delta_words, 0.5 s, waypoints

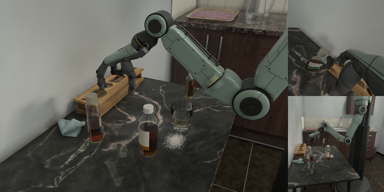R -93 392 786, -6 100 3, -94 -7 34, 83, tips 19 7 149, 30 109 150, 8 110 150, -14 48 80. Base. Camera 548, 0 47 88, 100 0 0

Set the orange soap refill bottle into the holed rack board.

R right 82 up 34 near 106 tipnear 1 ccw 6 tipright 1 close 22t500509500i500486500m500486500r500500499 B500500500
